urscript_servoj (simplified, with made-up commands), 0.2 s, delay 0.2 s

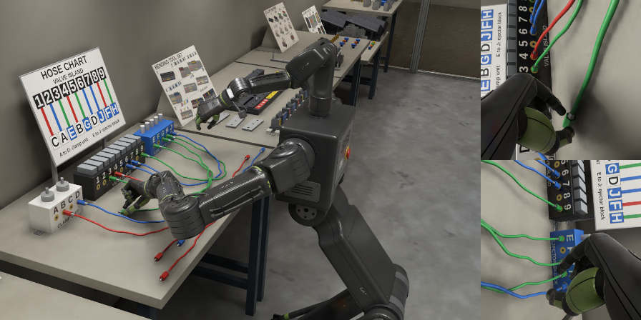R joints 107 69 -108 115 61 -49 4, 525 -302 983, 36 -36 -86, 71 70 0, 14, tips 15 27 124, 15 67 125, 7 43 74, -10 40 66, -22 39 59. L joints 67 53 -86 108 20 -43 14, 572 198 869, 60 32 -74, -54 83 -9, 9, tips 15 -30 124, 15 -64 125, 6 -44 74, -10 -40 66, -22 -39 59. Torso joints 392. Base. Camera -299 1544 1804, 31 -85 -43, -93 -36 5
right: servoj([1.8657, 1.2000, -1.8909, 2.0117, 1.0695, -0.8554, 0.0709])
right: rq_move(219)
right: set_thumb([0.015, 0.027, 0.124])
right: set_index([0.015, 0.067, 0.125])
right: set_middle([0.007, 0.043, 0.074])
right: set_ring([-0.010, 0.040, 0.066])
right: set_little([-0.022, 0.039, 0.059])
left: servoj([1.1620, 0.9234, -1.5014, 1.8924, 0.3510, -0.7487, 0.2423])
left: rq_move(231)
left: set_thumb([0.015, -0.030, 0.124])
left: set_index([0.015, -0.064, 0.125])
left: set_middle([0.006, -0.044, 0.074])
left: set_ring([-0.010, -0.040, 0.066])
left: set_little([-0.022, -0.039, 0.059])
set_torso([0.392])
set_base([0.000, 0.000, 0.0000])

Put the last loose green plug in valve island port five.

right: servoj([1.8647, 1.1970, -1.8912, 2.0084, 1.0700, -0.8549, 0.0707])
right: set_thumb([0.015, 0.026, 0.125])
right: set_little([-0.021, 0.039, 0.059])
left: servoj([1.1397, 0.9158, -1.4996, 1.8770, 0.3277, -0.7417, 0.2559])
left: rq_move(226)
left: set_thumb([0.015, -0.028, 0.124])
left: set_index([0.015, -0.065, 0.126])
left: set_ring([-0.010, -0.040, 0.067])
left: set_little([-0.021, -0.039, 0.060])
set_base([0.000, 0.000, -0.0001])
